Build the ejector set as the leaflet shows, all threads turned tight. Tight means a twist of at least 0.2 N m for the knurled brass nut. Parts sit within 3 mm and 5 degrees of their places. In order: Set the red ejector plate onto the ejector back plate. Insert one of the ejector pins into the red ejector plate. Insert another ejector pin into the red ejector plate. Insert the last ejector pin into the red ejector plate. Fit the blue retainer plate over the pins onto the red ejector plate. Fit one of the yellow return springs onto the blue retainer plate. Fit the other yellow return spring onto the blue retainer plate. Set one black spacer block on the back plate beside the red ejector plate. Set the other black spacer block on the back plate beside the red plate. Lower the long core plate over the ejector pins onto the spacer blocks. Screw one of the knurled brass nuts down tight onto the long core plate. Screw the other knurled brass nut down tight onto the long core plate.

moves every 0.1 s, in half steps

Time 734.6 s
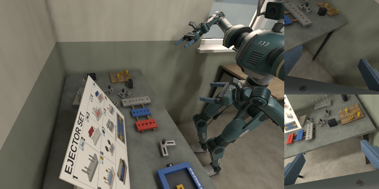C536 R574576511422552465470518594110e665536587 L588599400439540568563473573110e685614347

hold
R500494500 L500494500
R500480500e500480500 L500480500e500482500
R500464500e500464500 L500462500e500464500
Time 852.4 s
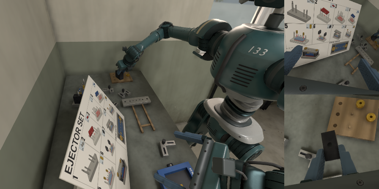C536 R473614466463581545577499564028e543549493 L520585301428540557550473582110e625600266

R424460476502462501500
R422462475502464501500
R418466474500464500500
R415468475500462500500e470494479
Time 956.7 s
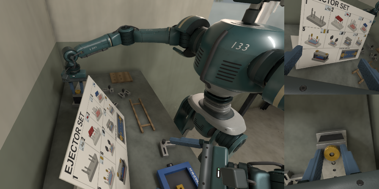C536 R420623415501600499405500470034e484551450 L518585295419540543535473590110e628599279

R500502500500386500500
R500500500500386500500
R500498500500386500500
R500500500500386500500
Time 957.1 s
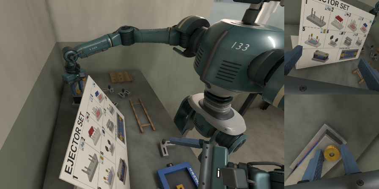C536 R420623415501600499458499409034e484551450 L518585295419540543535473590110e628599279

R500500500500388500500
R500500500500388500500
R500500500502412501500
R500500500502454501500
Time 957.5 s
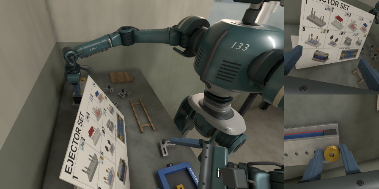C536 R420623415501600499526499403034e484552450 L518585295419540543535473590110e628599279

R500500500500486500500
hold
R500500500500500500466
hold
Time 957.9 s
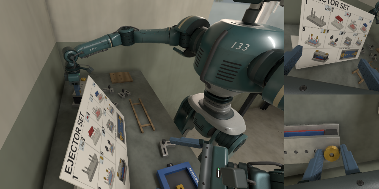C536 R420623415501600499528499404029e484552450 L518585295419540543535473590110e628599279

hold
hold
hold
hold
R500500500500526500500e498492499
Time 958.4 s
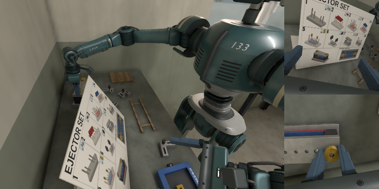C536 R420623415501600499527499404026e484552450 L518585295419540543535473590110e628599279

R500500500500570500500
R500500500500602500500
R500500500500612500500
R500500500500612500500
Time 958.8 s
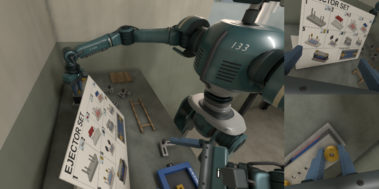C536 R420623415501600499457500410026e484551450 L518585295419540543535473590110e628599279

R499500502500614500500
R499500502500614500500
R499500502499614502500
R499500502499614502500
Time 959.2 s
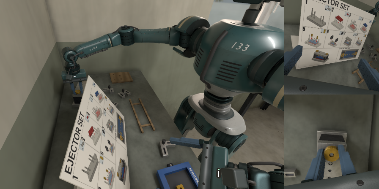C536 R420623414501600499405501470026e484551449 L518585295419540543535473590110e628599279

R500500503500614500500
R500500503500614500500
R500500503500612500500e498492499
R502500501500612500500
